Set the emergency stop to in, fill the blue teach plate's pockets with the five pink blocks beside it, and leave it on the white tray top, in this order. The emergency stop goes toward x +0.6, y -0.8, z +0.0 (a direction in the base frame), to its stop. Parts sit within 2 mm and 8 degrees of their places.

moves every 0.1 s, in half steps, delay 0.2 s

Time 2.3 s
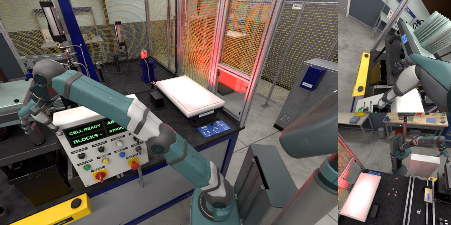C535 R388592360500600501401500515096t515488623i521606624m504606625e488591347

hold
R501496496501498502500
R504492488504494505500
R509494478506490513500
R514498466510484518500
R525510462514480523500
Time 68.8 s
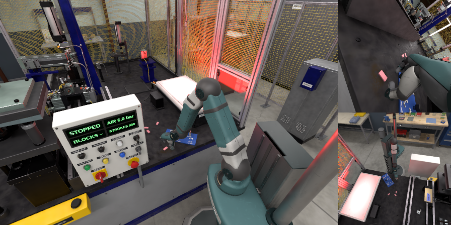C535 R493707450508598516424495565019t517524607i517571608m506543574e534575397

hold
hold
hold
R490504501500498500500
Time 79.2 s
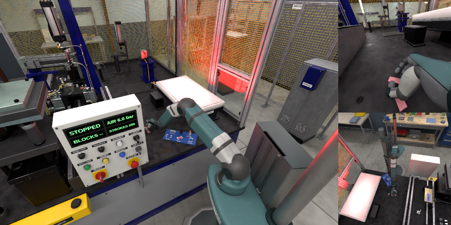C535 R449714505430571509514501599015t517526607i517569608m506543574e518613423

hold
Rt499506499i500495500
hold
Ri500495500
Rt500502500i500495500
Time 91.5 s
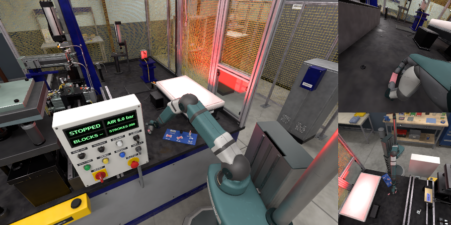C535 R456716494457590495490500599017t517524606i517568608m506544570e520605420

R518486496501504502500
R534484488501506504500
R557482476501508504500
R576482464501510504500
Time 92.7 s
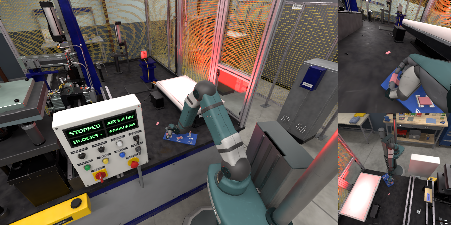C535 R493708475451587507508497600017t517524606i517568608m506544570e536584411

R602502459496520499500
R605504473493522498500
R601508493492522496500
R590512510492522496500
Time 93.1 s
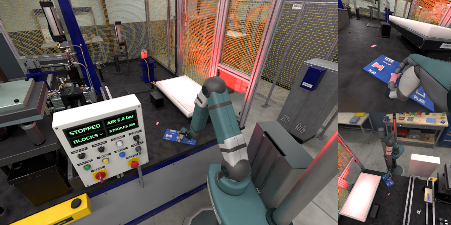C535 R514707464452587512521498598017t517524606i517568608m506544570e545579408

R565516518495516497500
R540518518497510497500
R521512512
hold
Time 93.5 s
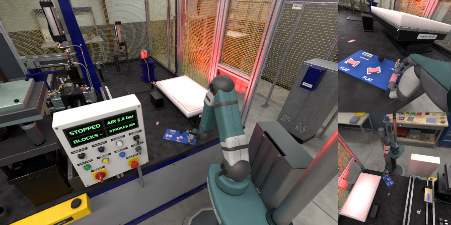C535 R532709464455588515535502594017t517524606i517568608m506544570e553578409

hold
hold
R503502501499500498500
R501504504501498497500
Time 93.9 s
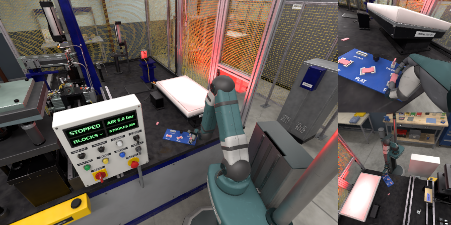C535 R534711466456589515537503593017t517524606i517568608m506544570e554579411

R501506504503496495500
R501506504503496495500
R501508502501496497500
R500508500501498497500
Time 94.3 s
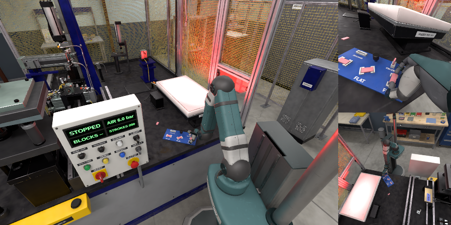C535 R535712466457589515535501594017t517524606i517568608m506544570e554580412

R500506500
hold
hold
hold
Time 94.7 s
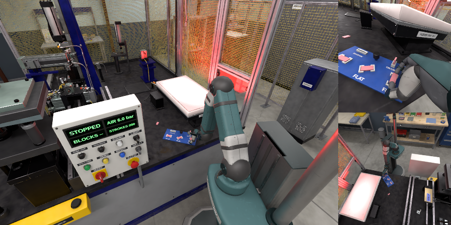C535 R535713466459590515533500594017t517524606i517568607m506544570e553581413

hold
Rt499500500i500500501
Rt500498500i500502500
Rt500496501i500504500
hold
Rt499497500
hold
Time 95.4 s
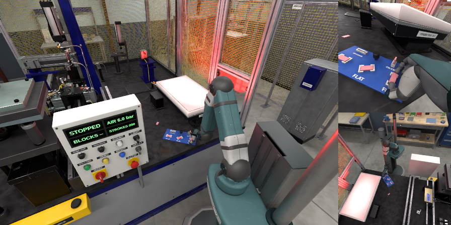C535 R535713467459590515533500594020t518522606i517570607m506544570e553581413

Rt499498500
Rt499498500
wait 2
R500498500
R500494500
Rt500500501i499501500m500500501
Rt500502500m500500503
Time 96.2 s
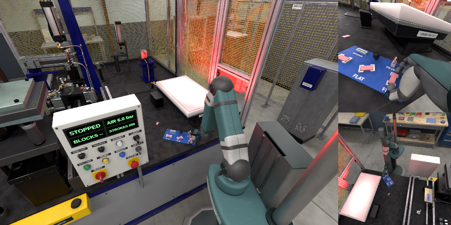C535 R535713466459590515533500594024t517519606i517571608m506544570e553581413

Rt500502500
Ri500501500m500500503
Rt501505500i501495500m500500502
hold
